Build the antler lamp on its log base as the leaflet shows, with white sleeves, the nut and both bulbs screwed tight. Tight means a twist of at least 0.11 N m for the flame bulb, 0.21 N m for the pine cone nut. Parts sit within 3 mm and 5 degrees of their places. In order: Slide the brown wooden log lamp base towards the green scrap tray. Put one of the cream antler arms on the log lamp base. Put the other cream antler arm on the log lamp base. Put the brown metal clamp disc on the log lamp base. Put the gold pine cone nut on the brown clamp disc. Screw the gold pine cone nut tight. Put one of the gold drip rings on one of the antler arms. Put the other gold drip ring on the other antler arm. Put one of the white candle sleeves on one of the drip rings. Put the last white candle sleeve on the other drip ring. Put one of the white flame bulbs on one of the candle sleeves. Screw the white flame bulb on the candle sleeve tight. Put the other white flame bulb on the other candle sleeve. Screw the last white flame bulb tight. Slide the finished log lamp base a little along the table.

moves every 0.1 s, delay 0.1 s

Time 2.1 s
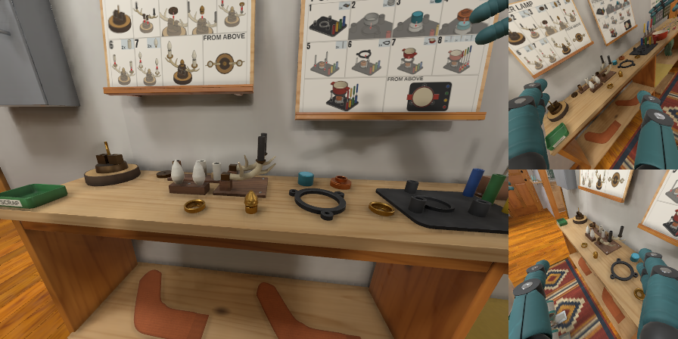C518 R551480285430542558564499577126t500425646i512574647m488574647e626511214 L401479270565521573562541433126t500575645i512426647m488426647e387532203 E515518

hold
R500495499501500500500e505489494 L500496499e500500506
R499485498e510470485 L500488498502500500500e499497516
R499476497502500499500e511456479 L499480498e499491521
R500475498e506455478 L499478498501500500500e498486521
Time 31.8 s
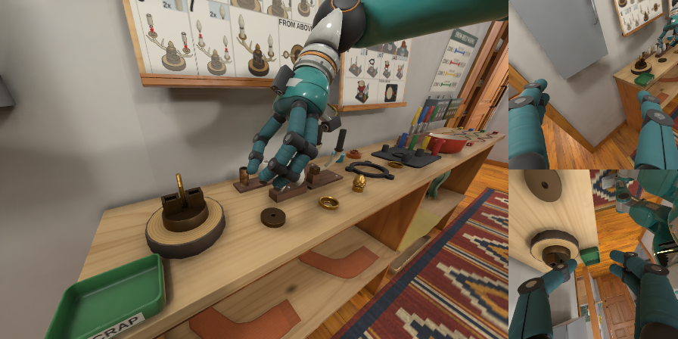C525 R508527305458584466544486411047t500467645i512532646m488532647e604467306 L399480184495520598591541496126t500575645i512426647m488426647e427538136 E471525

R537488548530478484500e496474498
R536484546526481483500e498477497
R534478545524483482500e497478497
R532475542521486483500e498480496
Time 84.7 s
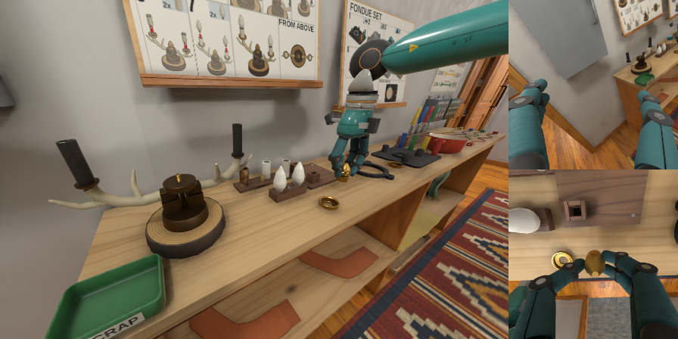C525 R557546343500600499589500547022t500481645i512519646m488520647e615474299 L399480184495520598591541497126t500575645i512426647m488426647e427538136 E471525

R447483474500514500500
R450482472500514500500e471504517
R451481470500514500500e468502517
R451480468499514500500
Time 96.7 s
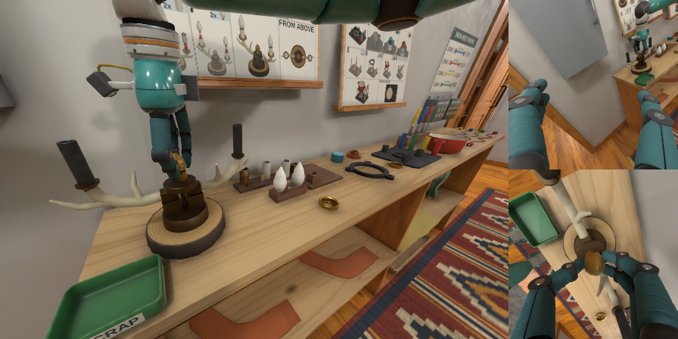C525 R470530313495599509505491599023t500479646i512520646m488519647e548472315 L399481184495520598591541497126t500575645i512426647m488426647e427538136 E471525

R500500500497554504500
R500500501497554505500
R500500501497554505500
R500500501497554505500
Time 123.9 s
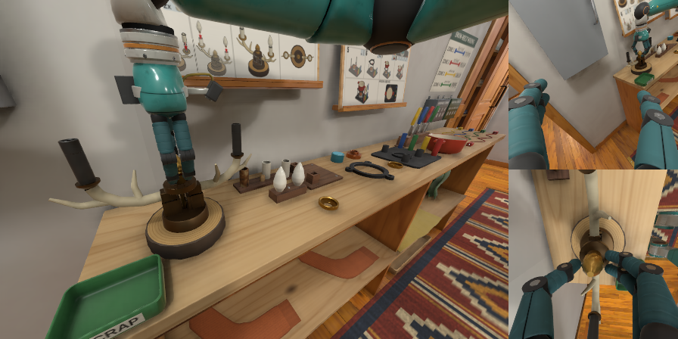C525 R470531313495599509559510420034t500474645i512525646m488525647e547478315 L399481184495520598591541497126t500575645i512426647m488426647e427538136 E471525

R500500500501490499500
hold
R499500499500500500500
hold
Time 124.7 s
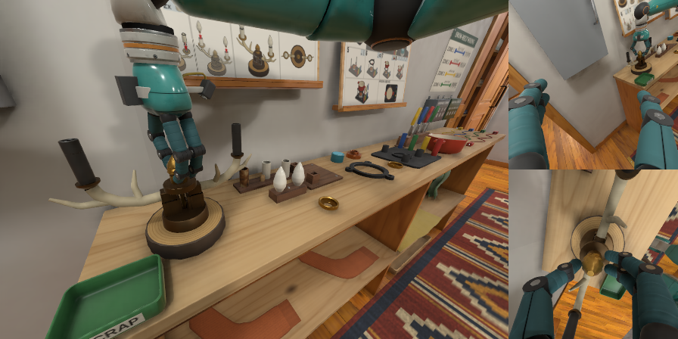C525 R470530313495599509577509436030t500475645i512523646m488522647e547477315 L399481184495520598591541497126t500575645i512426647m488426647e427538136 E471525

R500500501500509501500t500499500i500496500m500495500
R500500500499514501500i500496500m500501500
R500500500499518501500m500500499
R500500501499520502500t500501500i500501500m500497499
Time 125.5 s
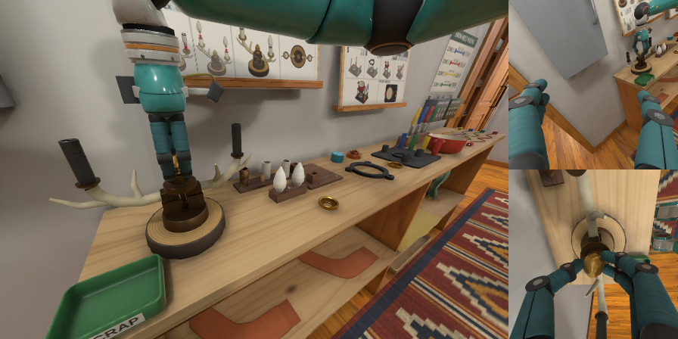C525 R470531313495599509538511408024t500478645i512519646m488519647e547478315 L399481184495520598591541497126t500575645i512426647m488426647e427538136 E471525

R500500501498521502500t500504499
R500500501498521502500i500497499
R500500500499521502500i500496499
R500500501499521502500t500505499m500492498
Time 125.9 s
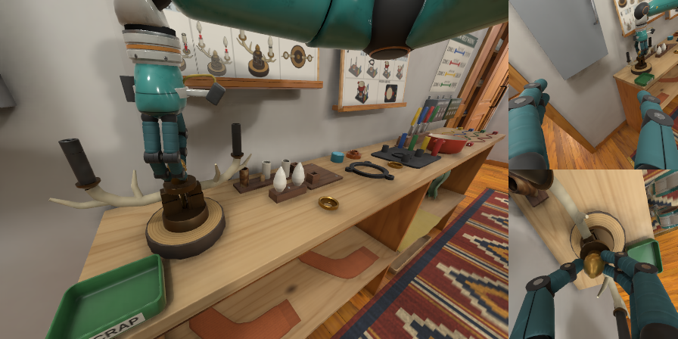C525 R470531313495599509503509400023t500479645i512519646m488519647e548480315 L399481184495520598591541497126t500575645i512426647m488426647e427538136 E471525

R500500501499520502500
R500500501499521501500t500504499i500497499m500493498
R500500501499521501500t500504499i500496499m500492498
R500500501499521502500t500505498i500495499m500491497
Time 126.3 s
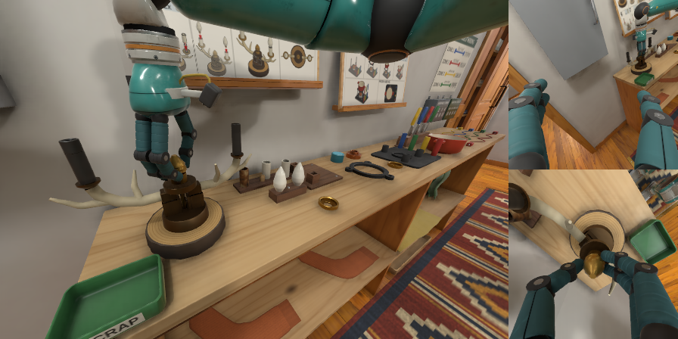C525 R470531313495599509477508403023t500479645i512519646m488520647e547480315 L399481184495520598591541497126t500575645i512426647m488426647e427538136 E471525

R500500500499521502500t500506498
R500500501499516502500i500494498
R500500501499508501500
Rm500490496
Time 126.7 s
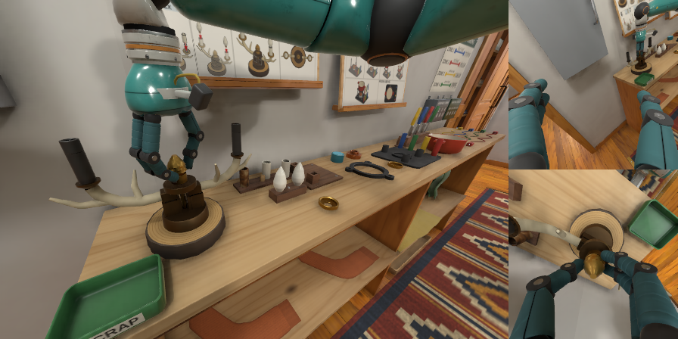C525 R470531313495599509452505413023t500479645i512519646m488520647e547481314 L399481184495520598591541497126t500575645i512426647m488426647e427538136 E471525

hold
hold
R500500501500499500500t500503499i500497499m500495498
R500500501500498500500t500500501i500500501m500500501
R500500501500495500500t500498500i500501500m500501500
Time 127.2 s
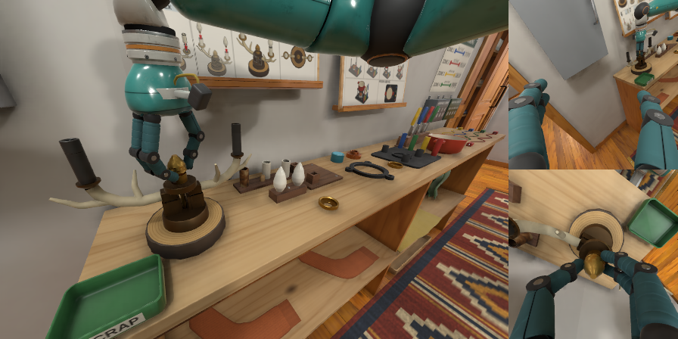C525 R470531313495599509452505413023t500479645i512519646m488520647e547482314 L399481184495520598591541497126t500575645i512426647m488426647e427538136 E471525

R500500501501491499500t500497500i500503500m500503500
R500500500501487499500t500496499i500503499m500503499
R500499500501481498500t500498500
R500499500501467497500m500502500
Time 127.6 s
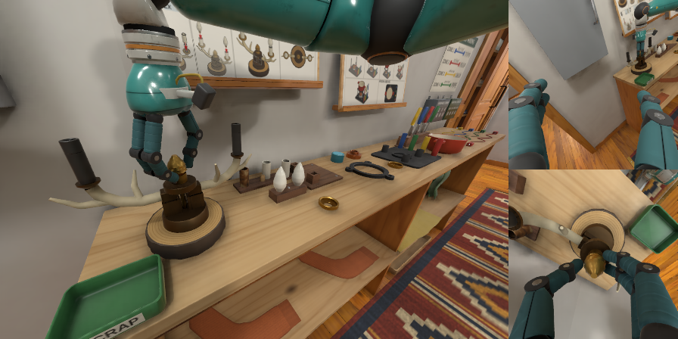C525 R470530313495599509463507407029t500476645i512522647m488523647e547481314 L399481184495520598591541497126t500575645i512426647m488426647e427538136 E471525

R500500500502453496500i500502500m500503500
R500500500503447496500m500502500
R499499500503446495500t500499501
R499500500503445495500
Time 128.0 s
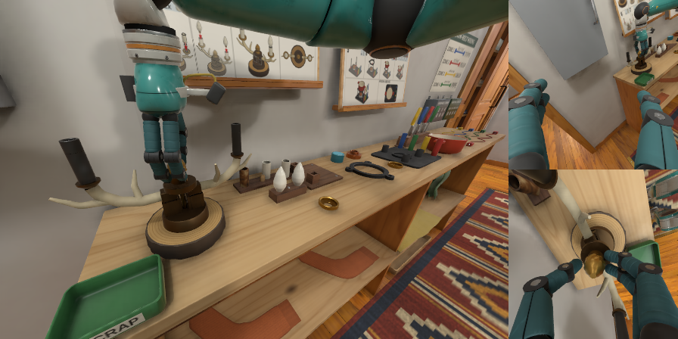C525 R470530314495599509534510406032t500475645i512524646m488526647e547478315 L399481184495520598591541497126t500575645i512426647m488426647e427538136 E471525

R499501499503445495500
R500500499503445496500t500499500
R500499499503445496500
R500500499503445495500
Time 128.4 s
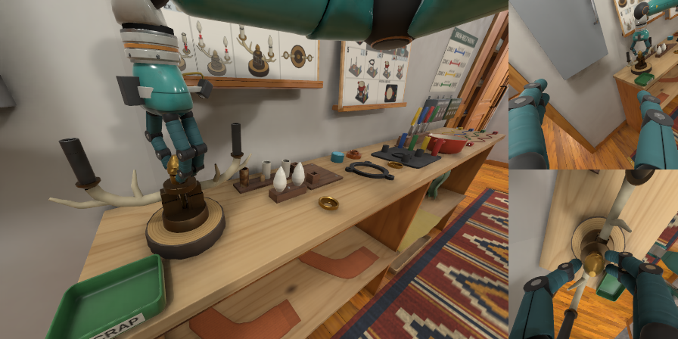C525 R470530313495599509592508462034t500474646i512524646m488526647e548476315 L399481184495520598591541497126t500575645i512426647m488426647e427538136 E471525

R500500499503446495500
R500500500503446495500
R500500500503446495500
R500500500503445495500
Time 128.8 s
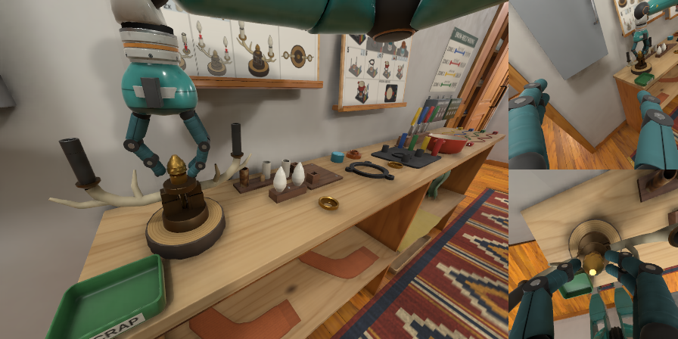C525 R470530313495599509595502531034t500474646i512524646m488526647e547474315 L399481184495520598591541497126t500575645i512426647m488426647e427538136 E471525

R501500500503446495500
R501500500503446495500
R500500499502449496500
R500500499501467498500
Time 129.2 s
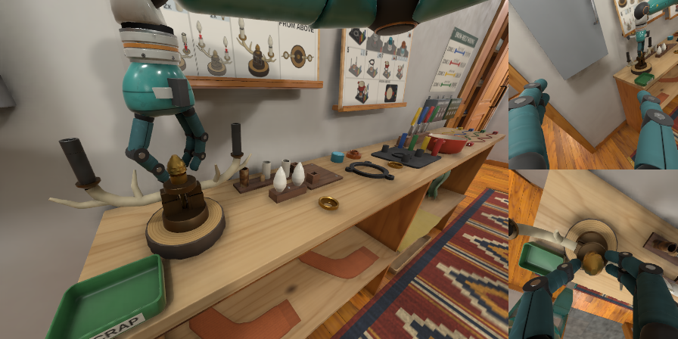C525 R470530313495599509542493590034t500474646i512524646m488526647e547472315 L399481184495520598591541497126t500575645i512426647m488426647e427538136 E471525

hold
hold
hold
R500500500500501500500t500505500i500496501m500494500
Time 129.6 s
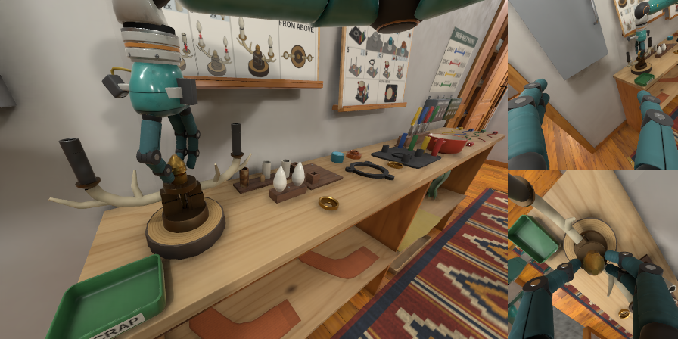C525 R470530313495599509515492599034t500474646i512524646m488526647e548472315 L399481184495520598591541497126t500575645i512426647m488426647e427538136 E471525

R500500500500503500500
R500500500500507500500t500505500i500496500m500494500
R500500500499514501500t500500499i500494500m500494500
R499500501498530503500i500494500m500494500
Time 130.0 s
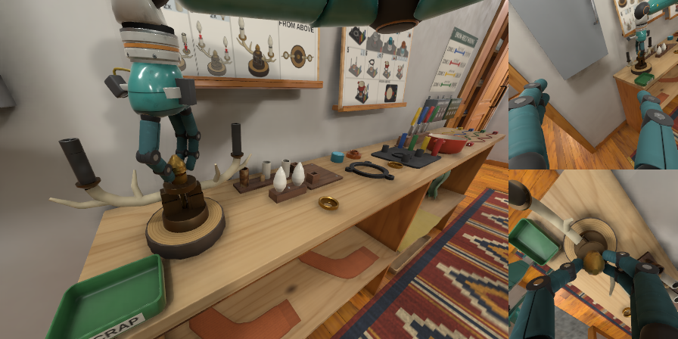C525 R470530313495599509522492597026t500477646i512521647m488520647e548472315 L399481184495520598591541497126t500575645i512426647m488426647e427538136 E471525

R499500501498546504500t500503499i500499499m500498499
R500500500497553504500t500507499i500499499m500497498
R500500500497555505500t500511497i500498498m500494497
R500500500497555505500i500495498m500492497
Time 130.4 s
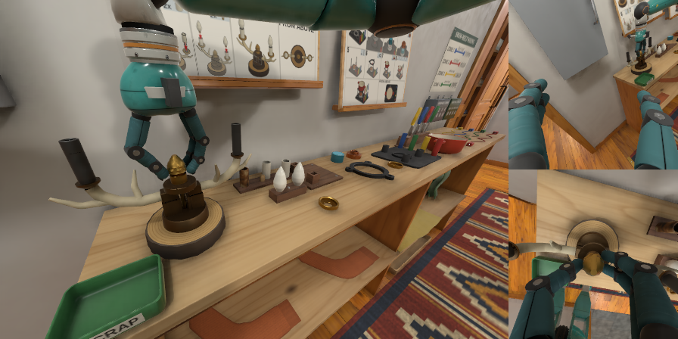C525 R470530313495600509578499562024t500478645i512519647m488519647e547473315 L399481184495520598591541497126t500575645i512426647m488426647e427538136 E471525

R500500501497555505500
R500500501497555505500
R500500501497556505500
R500500501497556504500
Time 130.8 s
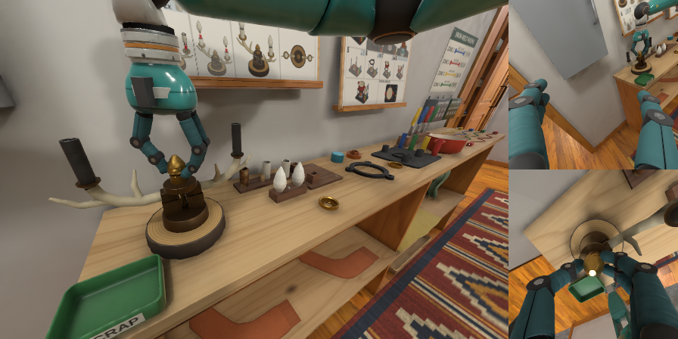C525 R470530313495599509599507485023t500479645i512518646m488520647e548475315 L399481184495520598591541497126t500575645i512426647m488426647e427538136 E471525

R500500499500490499500
Rt500508498i500498500m500490497
hold
hold
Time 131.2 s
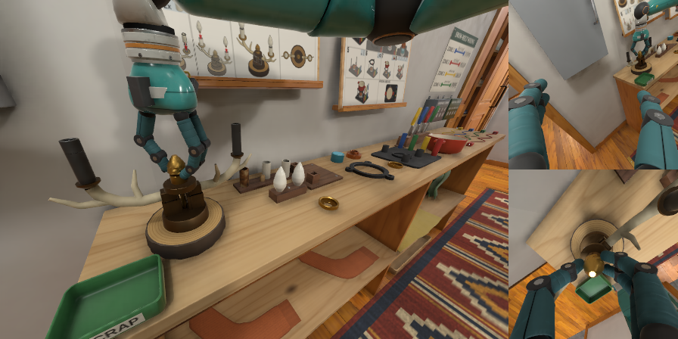C525 R470530314495599509598507483023t500479645i512518646m488520647e548475315 L399481184495520598591541497126t500575645i512426647m488426647e427538136 E471525

R500500499
R500500499500501500500t500511496i500494498m500489496
R500500499500506500500t500519493i500488496m500482494
R500500499500510500500t500526488i500482493m500476490
R500500499500512500500
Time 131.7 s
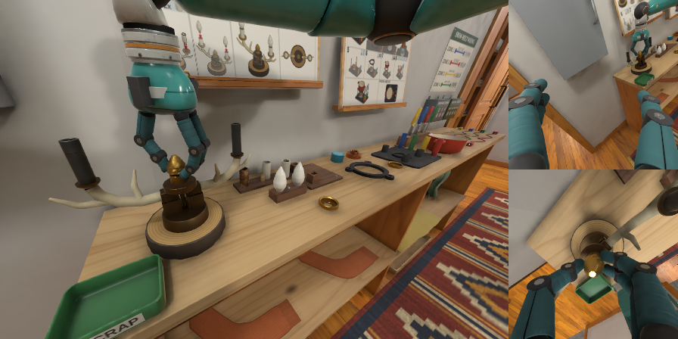C525 R470530314495599509598507480022t500479645i512517646m488520647e548475315 L399481184495520598591541497126t500575645i512426647m488426647e427538136 E471525

R500500499500513500500t500526488m500475490
R500500499500514500500
R499500499500514500500
R499500499500509500500
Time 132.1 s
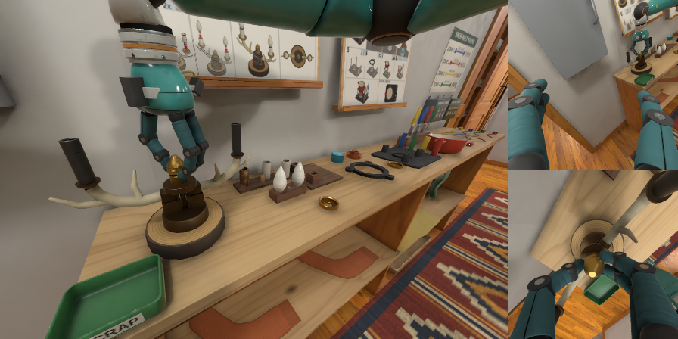C525 R470530314496599510592507462020t500480645i512516646m488520647e547475315 L399481184495520598591541497126t500575645i512426647m488426647e427538136 E471525

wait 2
Rt500520492i500488496m500481493
Rt500507498i500496499m500493498
Rt500499500i500501500m500501500
Rt500498500i500502500m500502500
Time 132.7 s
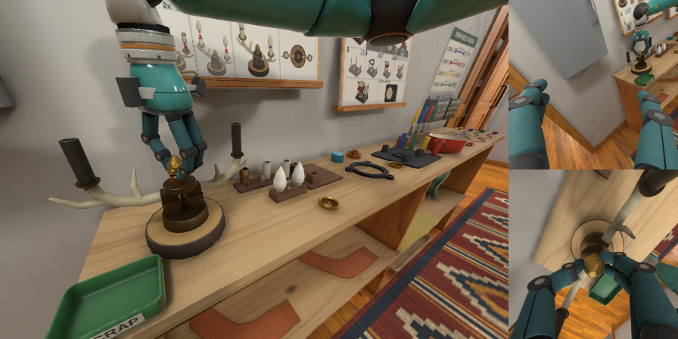C525 R470530314497599511589507456022t500480645i512517646m488521647e546475315 L399481184495520598591541497126t500575645i512426647m488426647e427538136 E471525

R499500499499501500500t500497500i500503500m500503500
Rt500496500i500504500m500503500
Rt500491500i500511500m500508499
R500500500t500493500i500512500m500506499
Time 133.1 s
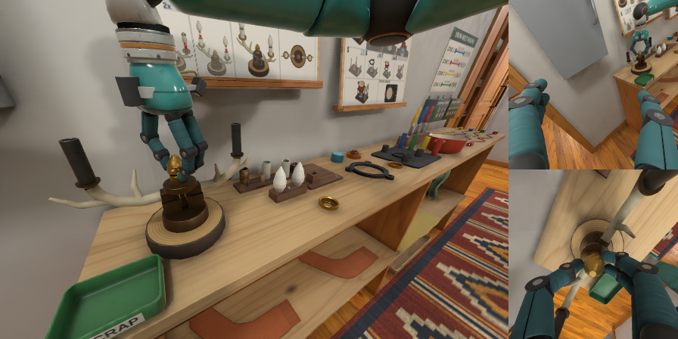C525 R470530313497599510589507455030t500475645i512521646m488524647e546476315 L399481184495520598591541497126t500575645i512426647m488426647e427538136 E471525

Ri500509500
Ri500503500
hold
hold
hold
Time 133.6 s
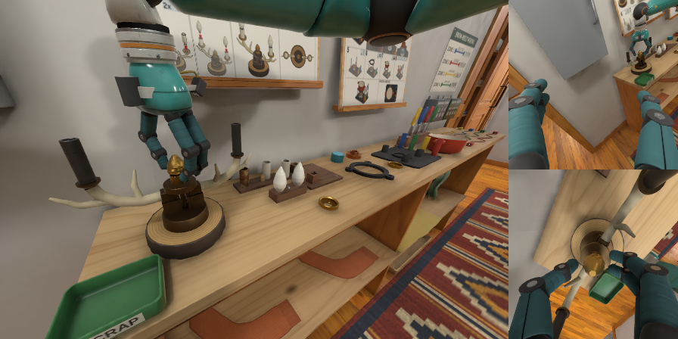C525 R470530313497599510589507455043t500469645i512531646m488530646e546476315 L399481184495520598591541497126t500575645i512426647m488426647e427538136 E471525

hold
R500497500t500491500i500508500m500509500
R500494500t500490500i500509500m500510500
R501487500502500499500
R505480500503499498500
R519475501507497494500
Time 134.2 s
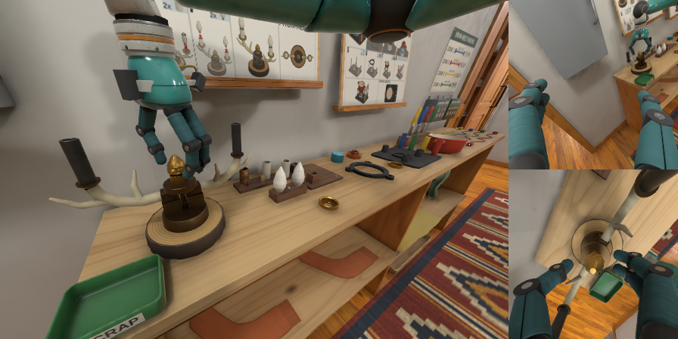C525 R470527313498599511589507455060t500461645i512538646m488538646e546474315 L399481184495520598591541497126t500575645i512426647m488426647e427538136 E471525

R534476503511496491500e515472503
R546487501512495489500e523472503
R552502498511495489500e526476502
R553517497511496489500e526484501
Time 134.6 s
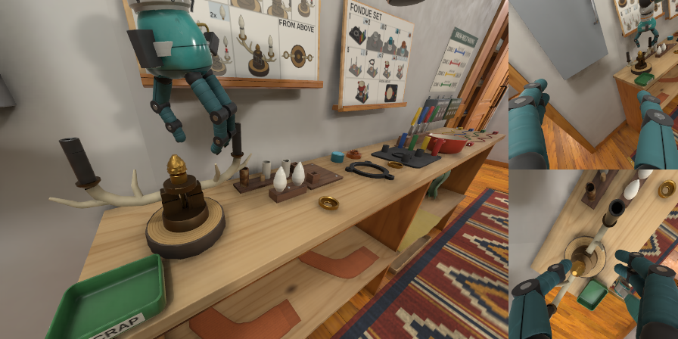C525 R486519314510596527593501462062t500460645i512539646m488539646e555461316 L399481184495520598591541497126t500575645i512426647m488426647e427538136 E471525

R552526498511497489500e523497501
R550530503511497489500e521507501
R548533508510498490500
R547533513510499491500
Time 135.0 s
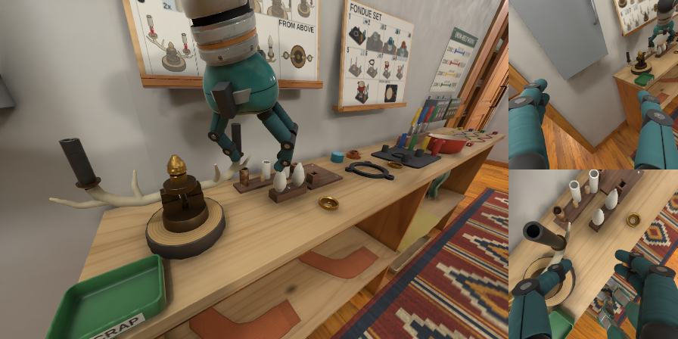C525 R509530315522587543594493466062t500460645i512539646m488539646e565463316 L399481184495520598591541497126t500575645i512426647m488426647e427538136 E471525

R547532517511499492500
R546531519512499492500
R546530518512500492500
R542527515511500493500e515511498
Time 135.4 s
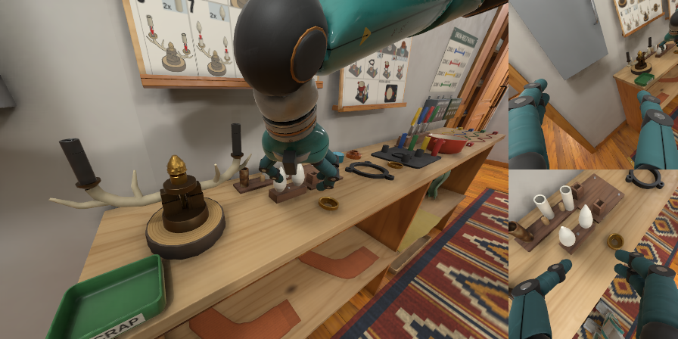C525 R530544322532576557593487466062t500460645i512539646m488539646e576470316 L399481184495520598591541497126t500575645i512426647m488426647e427538136 E471525

R535522511510500494500e506503499
R524515508508500496500e500501500
R515509505505501498500e498499501
R507505502502501499500e497499501
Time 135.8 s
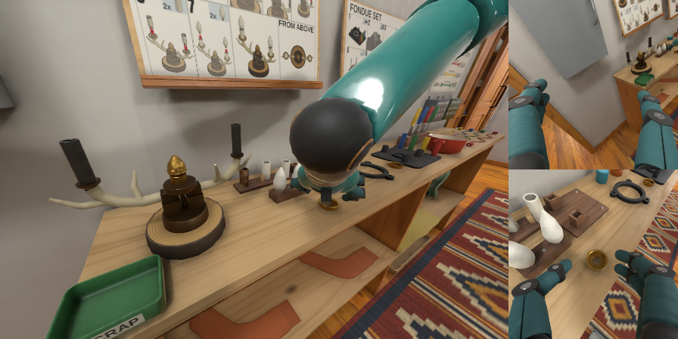C525 R543551327537566566592484464062t500460645i512539646m488539646e577471315 L399481184495520598591541497126t500575645i512426647m488426647e427538136 E471525

hold
hold
hold
R502503504t500504500i500496500m500496500
R505506507i500497500m500497500
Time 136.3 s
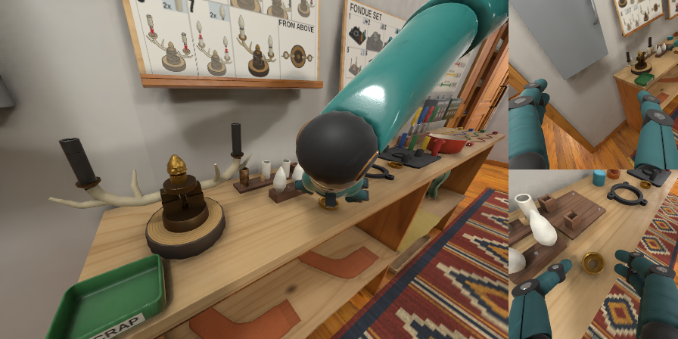C525 R545552327538564567592484463062t500460645i512539646m488539646e577471316 L399481184495520598591541497126t500575645i512426647m488426647e427538136 E471525

R507509509t500513498i500490499m500490499
R506511509t500503500i500498500m500498500
R504510507t500512498i500490499m500490499
R502507503t500496501i500502501m500502501
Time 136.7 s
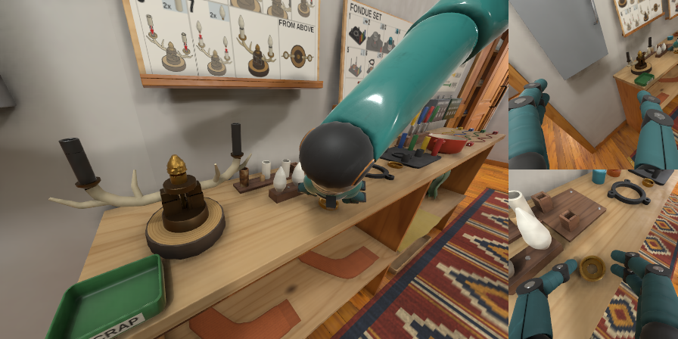C525 R547556331538564567592484463047t500469644i512533646m488533646e579472315 L399481184495520598591541497126t500575645i512426647m488426647e427538136 E471525

R500504501i500502501
hold
R500500500m500502500
hold
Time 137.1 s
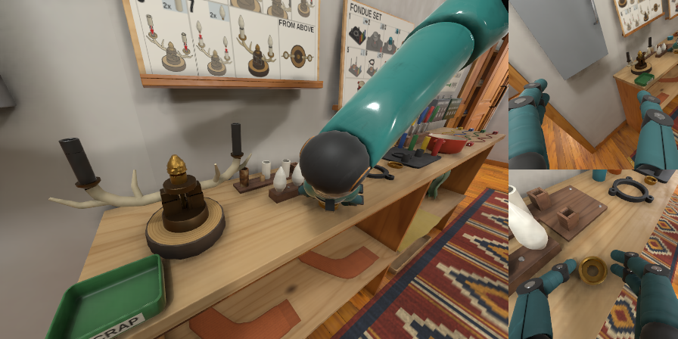C525 R547558331538564567592484463052t500465645i512534647m488534647e579473315 L399481184495520598591541497126t500575645i512426647m488426647e427538136 E471525

hold
R500501500
R500503500
R500505500
R500505500
R499505500499500500500
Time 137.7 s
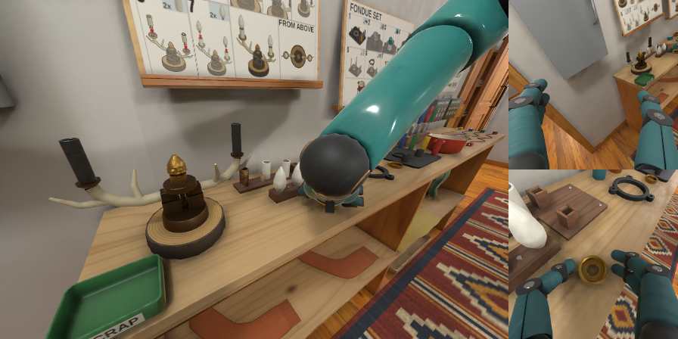C525 R548559331538564567592484463052t500465645i512534647m488534647e578474315 L399481184495520598591541497126t500575645i512426647m488426647e427538136 E471525

R500505499
R501500500500500500500
R501499499
hold
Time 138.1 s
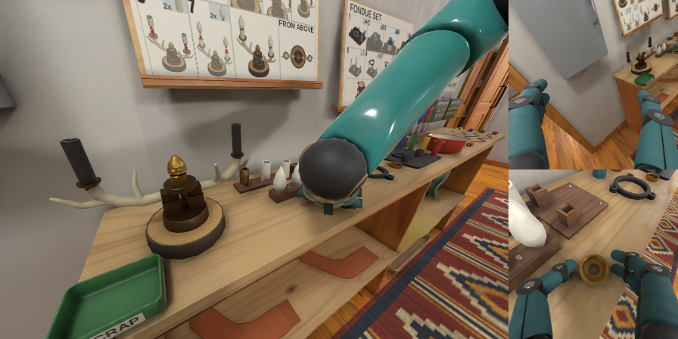C525 R547560332538564567592485463051t500466645i512534647m488534647e578474315 L399481184495520598591541497126t500575645i512426647m488426647e427538136 E471525

hold
R500500500
hold
Rt500505500i500495500m500495500
R500501500499500499500
Ri500495500m500495500
